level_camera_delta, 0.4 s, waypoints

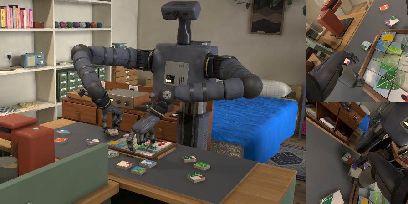R -174 483 1600, 1 100 3, 57 -3 82, 38, tips 15 22 124, 23 74 125, 6 74 125, -10 40 60, -21 40 54. L -25 479 1366, 7 99 10, 92 -10 39, 59, tips 15 -10 124, 24 -84 125, 7 -84 125, -10 -41 64, -22 -40 58. Base. Camera 540, 1 22 98, 100 -3 0

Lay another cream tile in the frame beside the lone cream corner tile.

R580500490505496496486t501515497i499491498m500492498r500501497l500500498 L460510450495560509499t500500500i500500500m500500500r500500502l501501502 B500500500
